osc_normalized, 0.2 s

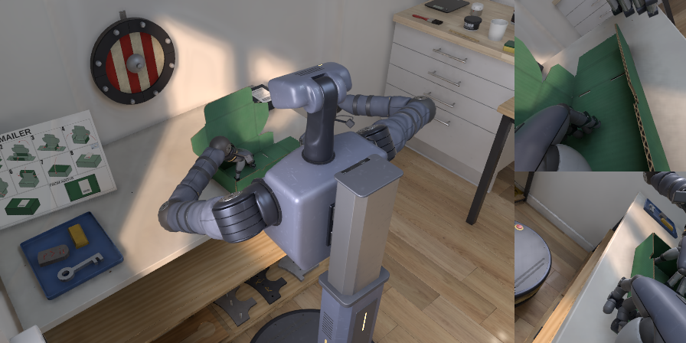R 411 -321 41, 0 1 -100, -7 100 1, 25, tips 16 19 107, 16 75 108, 6 44 74, -10 40 67, -21 39 60. L 529 -90 15, 1 -2 -100, -37 93 -3, 96, tips 15 11 123, 21 -103 125, 4 -103 124, -12 -104 122, -28 -102 103. Base. Camera -621 634 1143, 64 -43 -64, -58 -81 -3

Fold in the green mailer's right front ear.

[-0.004, -0.001, -0.016, 0.000, 0.000, 0.000, 0.49, 0.000, 0.000, 0.000, 0.000, 0.000, 0.000, 0.000, 0.000, 0.000, 0.000, 0.000, 0.000, 0.000, 0.000, 0.000, 0.000, 0.000, 0.000, 0.000, 0.000, 0.000, -1.00, 0.000, 0.000, 0.000, 0.006, -0.008, -0.002, 0.001, 0.002, 0.006, 0.000, 0.000, 0.000, 0.000, 0.000, 0.000, 0.000, 0.000, 0.000]
